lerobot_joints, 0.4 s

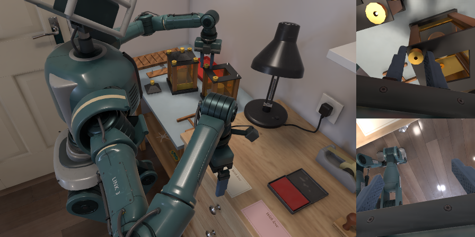R joints 113 91 -87 135 -72 108 -134, 269 -349 1033, 0 -1 -100, 0 -100 1, 110. L joints 80 46 -70 91 83 -103 101, 505 257 962, 0 0 -100, 85 -52 0, 30. Torso joints 361. Base. Camera 64 -730 1597, 22 71 -67, 95 -30 0
{"right_j1.pos": 112.6, "right_j2.pos": 91.4, "right_j3.pos": -87.2, "right_j4.pos": 134.9, "right_j5.pos": -71.9, "right_j6.pos": 108.5, "right_j7.pos": -133.7, "right_grip.pos": 100, "left_j1.pos": 80.3, "left_j2.pos": 46.2, "left_j3.pos": -69.8, "left_j4.pos": 90.7, "left_j5.pos": 83.2, "left_j6.pos": -103.1, "left_j7.pos": 101.2, "left_grip.pos": 27, "t1.pos": 361.2, "forward.pos": 0.0, "left.pos": 0.0, "turn_left.pos": 0.0}

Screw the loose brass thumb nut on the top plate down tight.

{"right_j1.pos": 112.6, "right_j2.pos": 91.4, "right_j3.pos": -87.2, "right_j4.pos": 134.9, "right_j5.pos": -71.9, "right_j6.pos": 108.5, "right_j7.pos": -133.7, "right_grip.pos": 100, "left_j1.pos": 79.8, "left_j2.pos": 46.0, "left_j3.pos": -69.2, "left_j4.pos": 90.6, "left_j5.pos": 82.8, "left_j6.pos": -103.4, "left_j7.pos": 133.7, "left_grip.pos": 13, "t1.pos": 360.9, "forward.pos": 0.0, "left.pos": 0.0, "turn_left.pos": 0.0}
